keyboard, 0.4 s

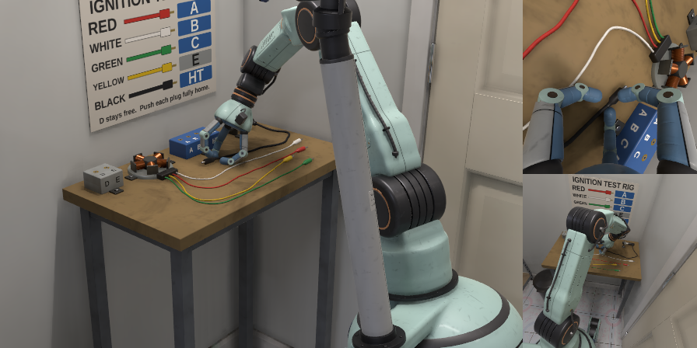R -107 672 1636, -43 84 -33, -86 -26 44, 25, tips 0 -21 132, 18 10 132, -18 10 132. Base. Camera 1480, 0 40 92, 100 -1 0

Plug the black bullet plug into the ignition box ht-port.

> f3 s1 x9 thumb 0 6 0 index -4 -2 0 middle 5 -2 0
